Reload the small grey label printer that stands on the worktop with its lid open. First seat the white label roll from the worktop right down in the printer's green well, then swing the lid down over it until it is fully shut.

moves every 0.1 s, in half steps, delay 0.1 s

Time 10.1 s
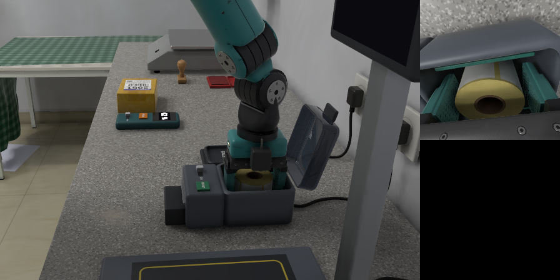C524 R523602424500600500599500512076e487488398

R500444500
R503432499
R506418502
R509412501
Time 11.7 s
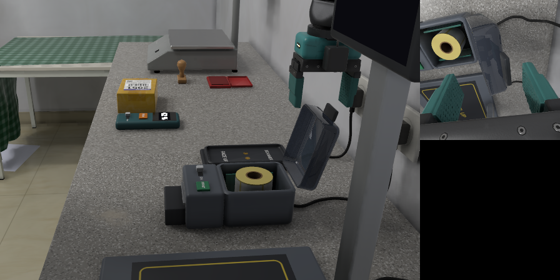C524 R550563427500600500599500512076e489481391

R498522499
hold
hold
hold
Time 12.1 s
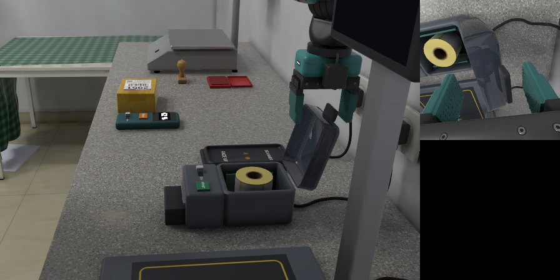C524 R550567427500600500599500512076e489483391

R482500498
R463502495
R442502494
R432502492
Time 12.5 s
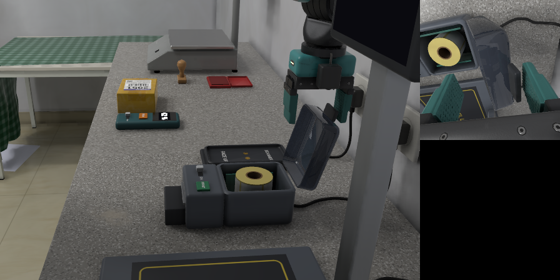C524 R546567427500600500599500512076e488479391

R423498491
R423494491
R421500490
R420510492
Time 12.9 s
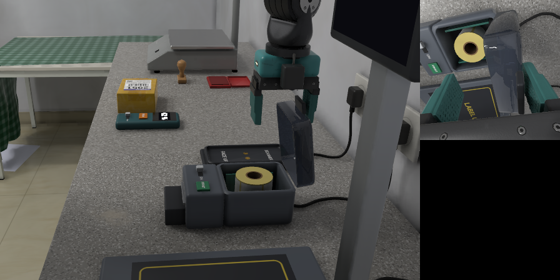C524 R529567425500600500599500512076e478466391

R425522490
R432532492
R439538492
R449542494
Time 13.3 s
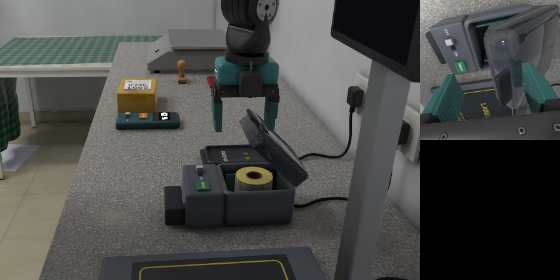C524 R515571423500600500599500511076e474463391

R461542494
R467544496
R475540498
R482534498
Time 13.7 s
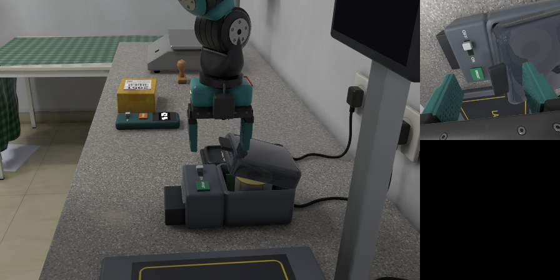C524 R506580422500600500599500512076e473464395

R489526498
R494520498
R497512501
hold
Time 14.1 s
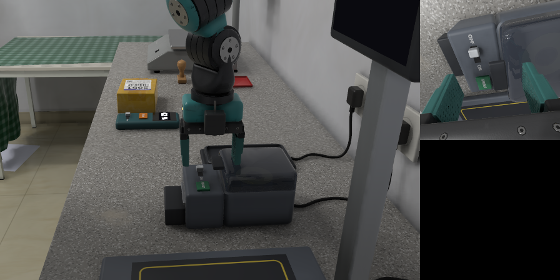C524 R504586422500600500599500512076e475467397

hold
R497492501
R497476501
R497450498
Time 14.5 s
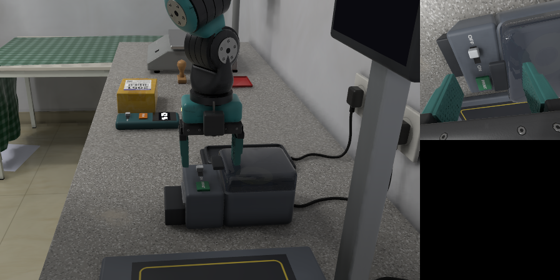C524 R503585422501600500599499512076e473466396

R493432493499500502508
R485418486
R479414482500500500506
R475424477
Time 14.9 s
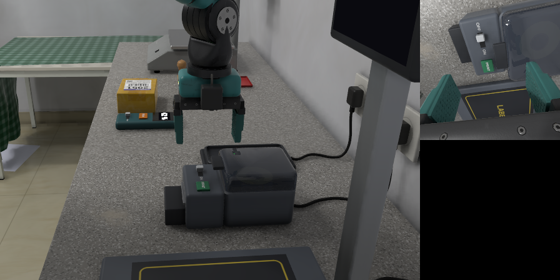C524 R501570420500600500599500512090e466454389

R475434477500500500503
R479452482
R486468489
R493486496
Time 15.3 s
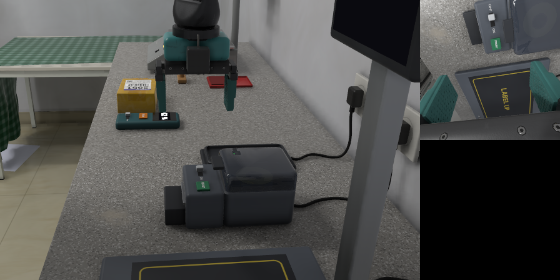C524 R496558416501600500599499512093e458447383

hold
hold
hold
hold
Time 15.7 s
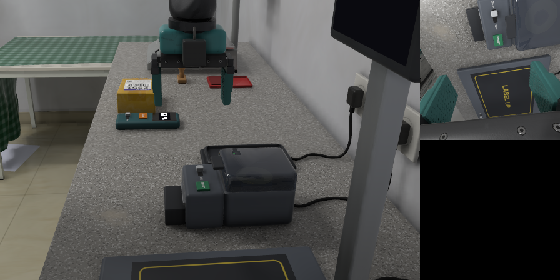C524 R496556415500600500599500512093e458446383

hold
hold
hold
hold
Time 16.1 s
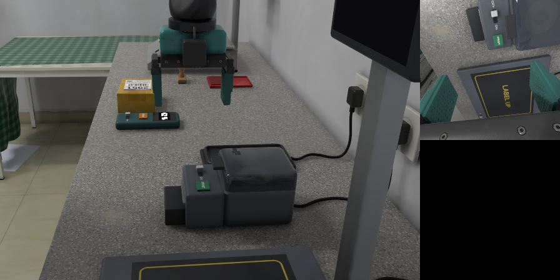C524 R496557415500600500599500512093e458446383

hold
hold
hold
hold
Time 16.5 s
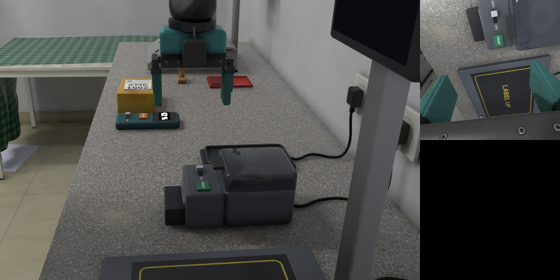C524 R496557415500600500599500512093e458446383

done
